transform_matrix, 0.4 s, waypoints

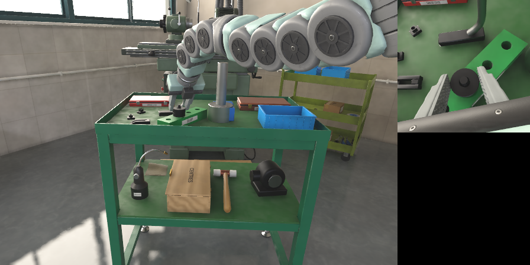R 717 520 70, 58 28 -76, 43 -90 0, 46. Base. Camera -176 358 316, 93 9 -35, 11 -99 2
matrix: 0.689 0.430 0.584 0.717 0.329 -0.903 0.278 0.520 0.646 0.000 -0.763 0.070; gripper: 0.046
base: 0.000 0.000 0.000

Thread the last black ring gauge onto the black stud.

matrix: 0.690 0.431 0.582 0.717 0.328 -0.902 0.279 0.520 0.645 -0.001 -0.764 0.069; gripper: 0.060
